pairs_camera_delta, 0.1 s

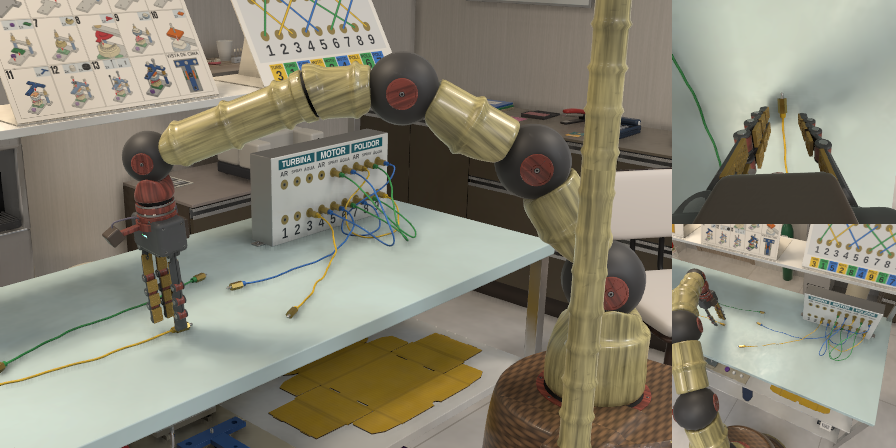R -280 151 1519, 6 93 37, 65 24 -72, 44. Base. Camera 1467, 0 -95 -30

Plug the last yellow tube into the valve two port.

position x=+2 y=+9 z=+8 rotation rx=-0.4 ry=+0.7 rz=+0.1 grip=-19 | base forward=+0 left=+0 turn_left=+0.0
